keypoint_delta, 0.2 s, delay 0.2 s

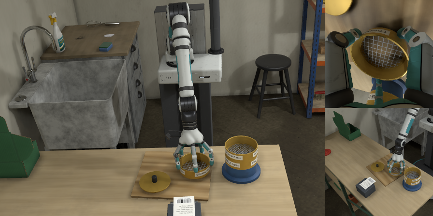R 26 1102 1407, 2 95 -31, 93 10 36, 126, tips 0 -67 148, 66 -21 148, 41 59 148, -43 61 147, -78 -25 147. Camera 1972, -5 51 86, 100 10 0

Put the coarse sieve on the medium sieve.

R503451500514502505486498495t500521499i491502500m492486501r507489501l500500500
